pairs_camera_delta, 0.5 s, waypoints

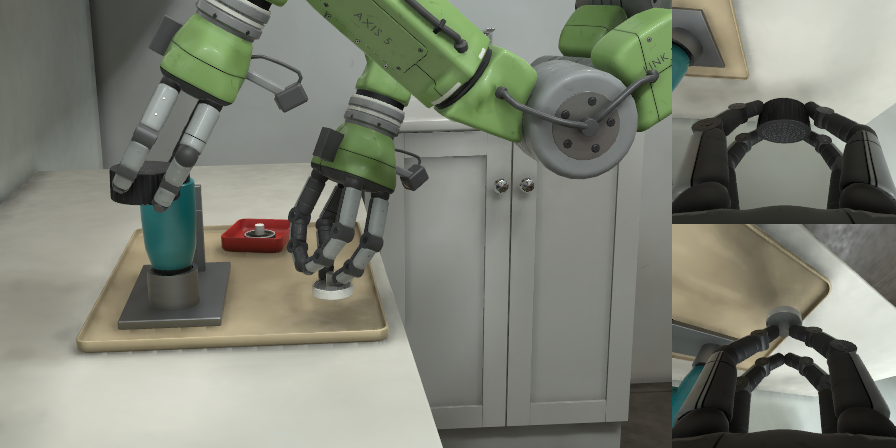R -16 43 1037, -34 94 0, 57 20 -80, 8, tips 18 -12 146, 18 13 146, -18 7 144, -18 -7 144. L -164 -39 875, -48 86 19, 9 26 -96, 43, tips 18 29 146, 18 -29 145, -18 -29 146, -18 29 146. Base. Camera 384, -2 -97 -26

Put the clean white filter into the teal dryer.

R: position x=-129 y=-134 z=+11 rotation rx=+0.5 ry=+13.0 rz=+3.6 grip=-8 thumb thumb_x=+0 thumb_y=+4 thumb_z=-1 index index_x=+0 index_y=-7 index_z=-2 middle middle_x=+0 middle_y=-2 middle_z=-1 ring ring_x=+0 ring_y=+2 ring_z=-1 | L: position x=+0 y=+0 z=+0 grip=-15 thumb thumb_x=+0 thumb_y=-25 thumb_z=-8 index index_x=+3 index_y=+38 index_z=-16 middle middle_x=+3 middle_y=+38 middle_z=-16 ring ring_x=+3 ring_y=-38 ring_z=-17 | base forward=+0 left=+0 turn_left=+0.0
